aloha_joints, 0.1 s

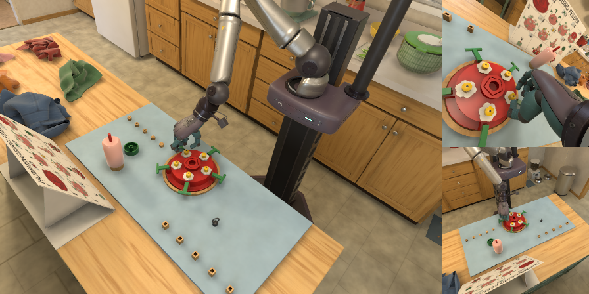R joints 74 59 50 122 -138 34 104, 457 -199 75, 0 0 -100, 92 -39 0, 15, tips 17 26 106, 17 68 108, 6 44 74, -10 40 66, -21 39 59. Torso joints 797. Base. Camera 987 322 843, -58 -41 -71, -64 76 9
[1.286, 1.028, 0.866, 2.125, -2.415, 0.588, 1.817, 0.15, 0.017, 0.026, 0.106, 0.017, 0.068, 0.108, 0.006, 0.044, 0.074, -0.010, 0.040, 0.066, -0.021, 0.039, 0.059, 0.797, 0.000, 0.000, 0.000]

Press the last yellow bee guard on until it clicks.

[1.287, 1.044, 0.861, 2.118, -2.429, 0.592, 1.818, 0.16, 0.017, 0.026, 0.106, 0.017, 0.067, 0.108, 0.006, 0.043, 0.074, -0.010, 0.041, 0.066, -0.021, 0.039, 0.059, 0.797, 0.000, 0.000, 0.000]
